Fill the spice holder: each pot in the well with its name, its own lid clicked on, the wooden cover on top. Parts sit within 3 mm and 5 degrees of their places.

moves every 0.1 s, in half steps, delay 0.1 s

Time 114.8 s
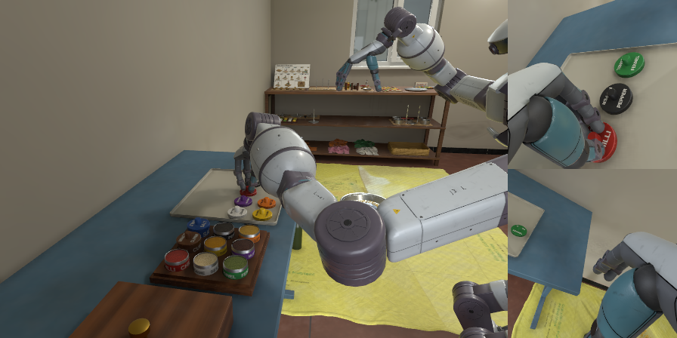C520 R601534565500600500409500541119t521486652i530630654m506630655e713540600 L494605500500600500554500416009t521456654i533428655m509426654e540578371

Lt500494498i500502499m500501499
Lt501489496i499504498m500503498
Lt502485495i499506497m500506497
hold
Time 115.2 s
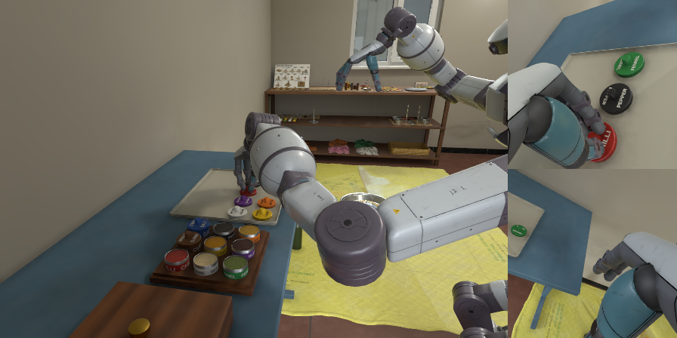C520 R601534565500600500409500541119t521486652i530630654m506630655e713540600 L494605500500600500554500416005t521454653i534430655m509427654e540578371

Lt501486496i498507497m499507497
hold
hold
L499478498
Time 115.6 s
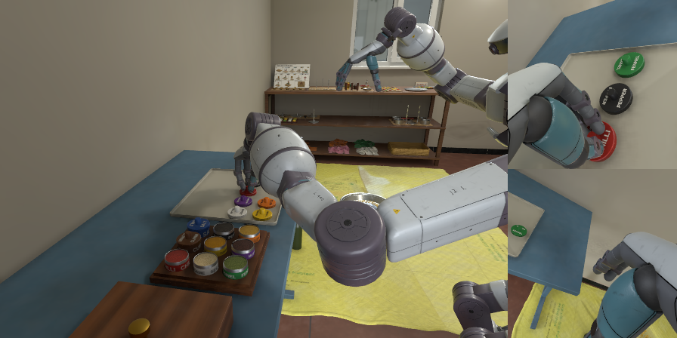C520 R601534565500600500409500541119t521486652i530630654m506630655e713540600 L494605500500600500554500416004t521453653i533430654m508428654e540578371

L498456494
L489430476e490462485
L481426453e493458467
L469432423e499464443
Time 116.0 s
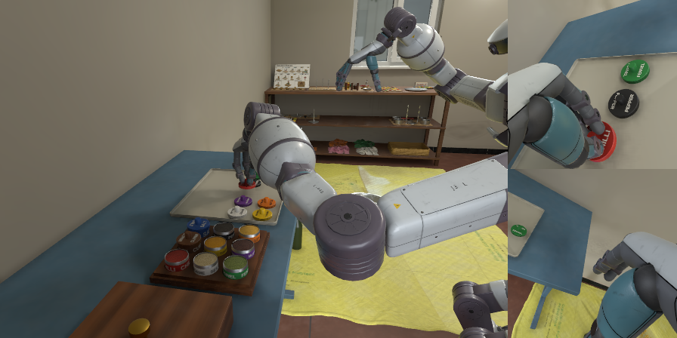C520 R601534565500600500409500541119t521486652i530630654m506630655e713540600 L493595497499600500554500416004t521453653i533430654m508428654e539575370

L463458403e506478429
L456478388e513486417
L454492386e517492417
L454496386e521494419
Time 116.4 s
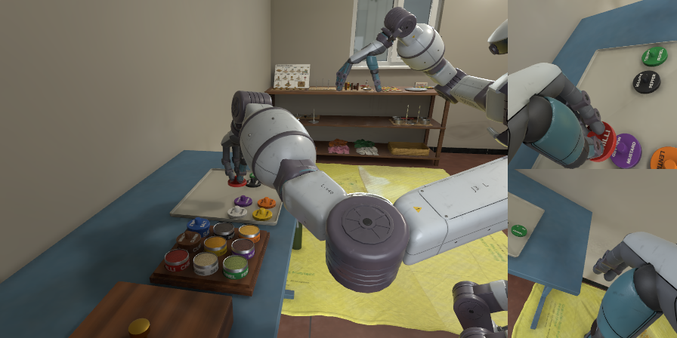C520 R601534565500600500409500541119t521486652i530630654m506630655e713540600 L486587476499600500554501416004t521453653i533430654m508428654e540569356

L456500388e523494423
L454500386e526490426
L456502385e526490430
L456500385e527492435
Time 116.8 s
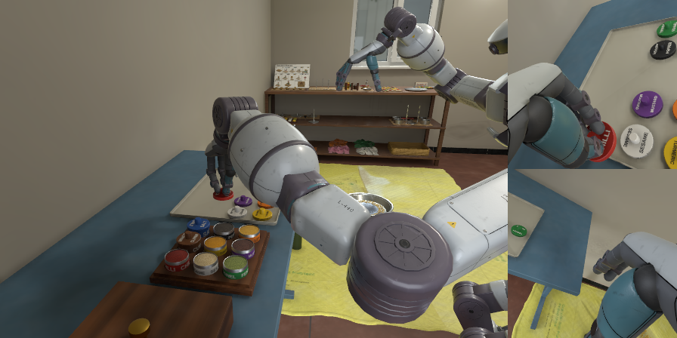C520 R601534565500600500409500541119t521486652i530630654m506630655e713540600 L477587453499600500554501416004t521453653i533430654m508428654e545568340

L457502387e526490438
L454500386e525486443
L454498386e525486448
L454500386e524488453
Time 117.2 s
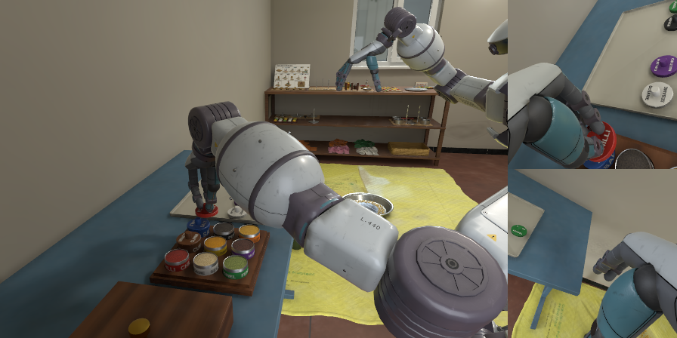C520 R601534565500600500409500541119t521486652i530630654m506630655e713540600 L468587430500600500554501416004t521453653i533430654m508428654e551566327

L456502388e523488459
L457502394e520490465
L461504404e516492473
L472510428e513496480
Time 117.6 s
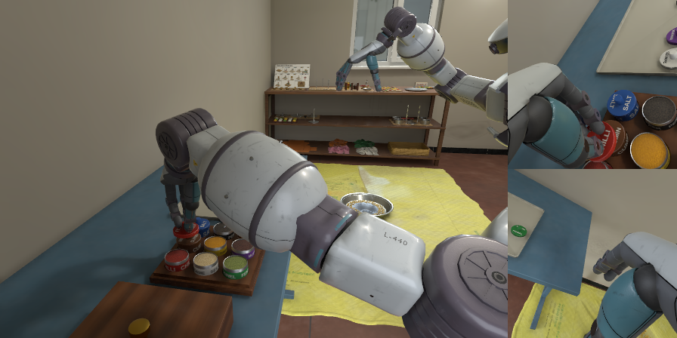C520 R601534565500600500409500541119t521486652i530630654m506630655e713540600 L459587408500600501554501416004t521453653i533430654m508428654e556564318

L480510451
L492508477
L497504492
hold
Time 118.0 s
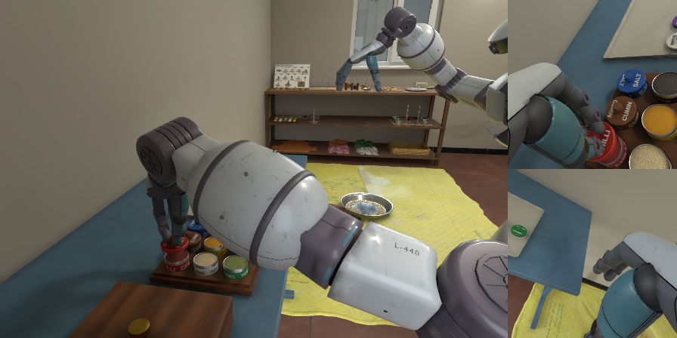C520 R601534565500600500409500541119t521486652i530630654m506630655e713540600 L456589399500600501554501416004t521453653i533430654m508428654e558563315

hold
hold
L502512499
L503526498
L503534498
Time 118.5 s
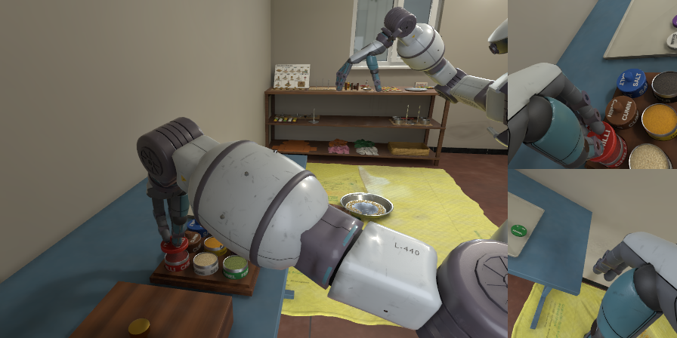C520 R601534565500600500409500541119t521486652i530630654m506630655e713540600 L456589399500600500554500416004t521453653i533430654m508428654e558563315

L501530497
L500526500
L500522500
L500524500
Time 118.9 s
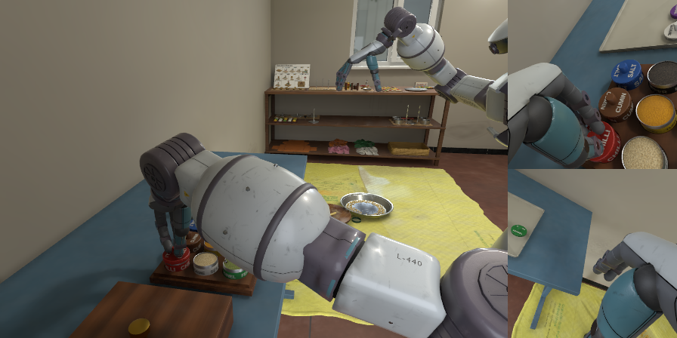C520 R601534565500600500409500541119t521486652i530630654m506630655e713540600 L456596398500600500554500416004t521453653i533430654m508428654e560565314

L500532500
L500542500
L498550501
hold
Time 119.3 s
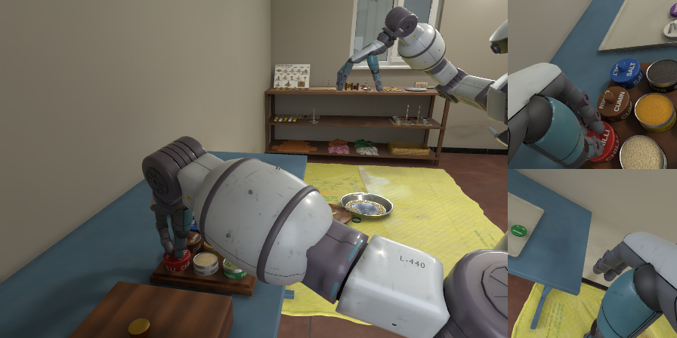C520 R602534565500600500409500541119t521486652i530630654m506630655e713540600 L457596399499600501554501416004t521453653i533430654m508428654e560566314

L497548499
L497528499
L497508499
L498496501e499490496
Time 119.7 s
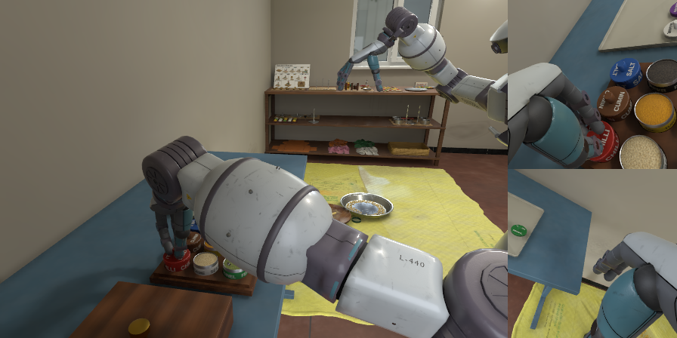C520 R602534565500600500409500541119t521486652i530630654m506630655e713540600 L457596399499600500554501416004t521453653i533430654m508427654e560566314

L500488500
L500488500
hold
L500498500
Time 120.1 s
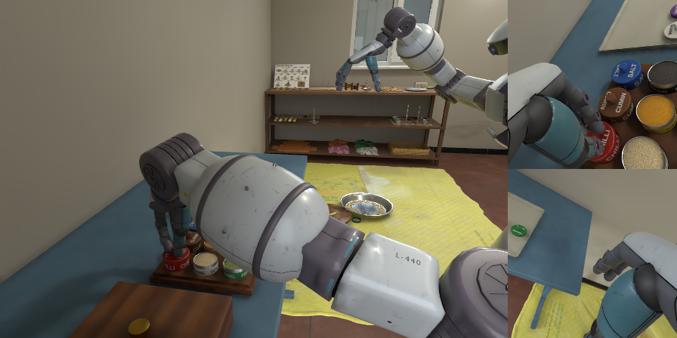C520 R601534565500600500409500541119t521486652i530630654m506630655e712540600 L456595399500600500554500416004t521453653i533430654m508428654e559565314

hold
hold
L500506500
L500512500t501490496i499506498m500505498
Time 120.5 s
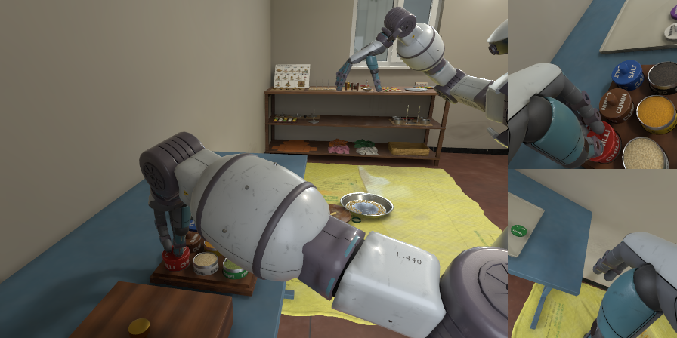C520 R601534565500600500409500541119t521486652i530630654m506630655e713540600 L456595399500600500554500416004t521453653i533430654m508428654e559565314

Lt500497499i500502499m500502499
L500504500t500501500i500499500m500499500
hold
Lt500501500i500499500m500499500
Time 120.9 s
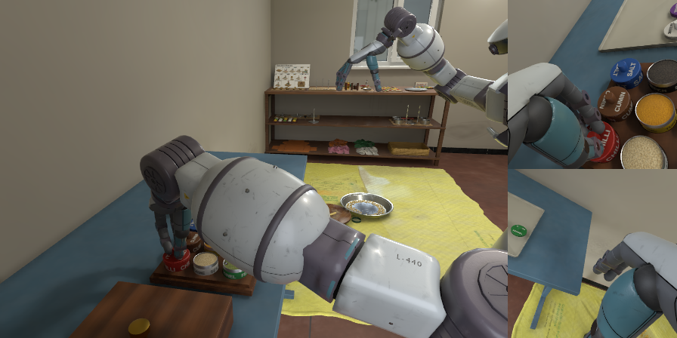C520 R601534565500600500409500541119t521486652i530630654m506630655e713540600 L456596399500600500554500416006t521454653i534428655m508426654e560565314

Lt500501500i500499500m500499500
Lt500503500i500497500m500497500
Lt500504500i499496500m500496500
Lt500505500i499496500m500496500
Li500498500m500499500
L500498500t500505500i500499500
